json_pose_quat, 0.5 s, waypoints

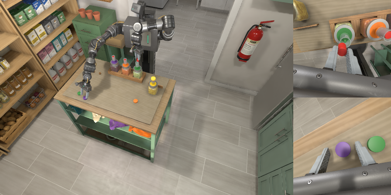R 796 -370 54, 44 -19 -88, -40 -91 0, 60. L 433 53 278, 0 0 -100, -50 -87 0, 21. Base. Camera 1609 432 1341, -58 -15 -80, -24 97 -1
{"right": {"position": [0.796, -0.370, 0.054], "rotation": [0.051, 0.948, -0.200, 0.243], "gripper": 0.060}, "left": {"position": [0.433, 0.053, 0.278], "rotation": [0.001, 0.966, -0.259, 0.001], "gripper": 0.021}, "base": [0.000, 0.000, 0.000]}

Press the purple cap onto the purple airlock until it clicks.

{"right": {"position": [0.796, -0.369, 0.028]}, "left": {"position": [0.432, 0.044, 0.244], "gripper": 0.018}}
